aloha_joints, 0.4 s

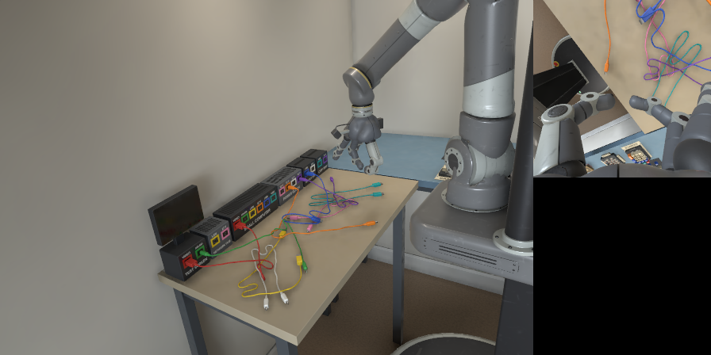R joints 41 -7 29 136 -11 59 1, 381 -53 165, 0 0 -100, 86 -52 0, 21, tips 0 -23 158, 30 125 157, 0 22 160, -30 124 157. Torso joints 687. Base. Camera -143 940 653, 63 -67 -40, -76 -64 -13
[0.708, -0.126, 0.513, 2.369, -0.196, 1.037, 0.016, 0.14, 0.000, -0.023, 0.158, 0.030, 0.125, 0.157, 0.000, 0.022, 0.160, -0.030, 0.124, 0.157, 0.687, 0.000, 0.000, 0.000]

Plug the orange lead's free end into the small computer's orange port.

[0.715, -0.137, 0.517, 2.361, -0.195, 1.056, 0.004, 0.14, 0.000, -0.024, 0.158, 0.030, 0.125, 0.157, 0.000, 0.022, 0.160, -0.030, 0.124, 0.157, 0.643, 0.000, 0.000, 0.000]
